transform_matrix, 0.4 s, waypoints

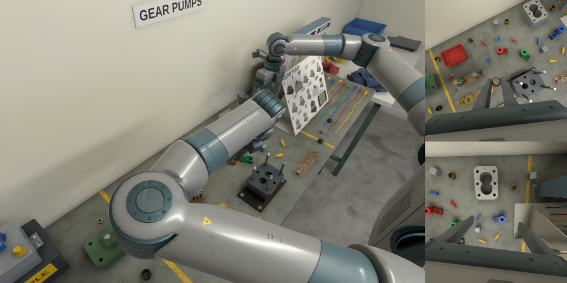R 666 -319 170, 0 0 -100, -17 -99 0, 128. L 541 78 215, 31 -10 -95, -32 -95 -1, 26. Base. Camera 271 525 777, 45 -57 -69, -76 -65 4
right matrix: 0.986 -0.169 0.000 0.666 -0.169 -0.986 0.003 -0.319 -0.001 -0.003 -1.000 0.170; gripper: 0.128
left matrix: 0.897 -0.318 0.308 0.541 -0.304 -0.948 -0.095 0.078 0.322 -0.008 -0.947 0.215; gripper: 0.026
base: 0.000 0.000 0.000

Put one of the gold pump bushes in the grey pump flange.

right matrix: 0.986 -0.169 0.000 0.666 -0.169 -0.986 -0.001 -0.323 0.000 0.001 -1.000 0.170
left matrix: 0.836 -0.472 0.279 0.473 -0.448 -0.881 -0.149 -0.009 0.316 0.000 -0.949 0.189; gripper: 0.016
base: 0.000 -0.001 0.000
